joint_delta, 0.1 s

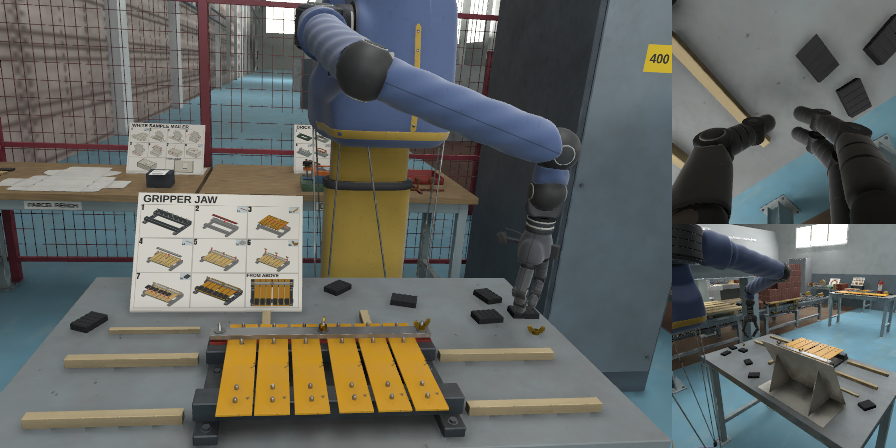R joints 80 1 -106 80 -73 -4 33, 700 183 102, -6 0 -100, -72 69 4, 22, tips 0 -23 176, 15 22 178, -15 21 178. Torso joints 918. Base. Camera 1698 -451 607, -94 17 -30, 17 98 5

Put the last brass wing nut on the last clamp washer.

R474452507443497494553501t500500500i500500501m500500501 B500500500
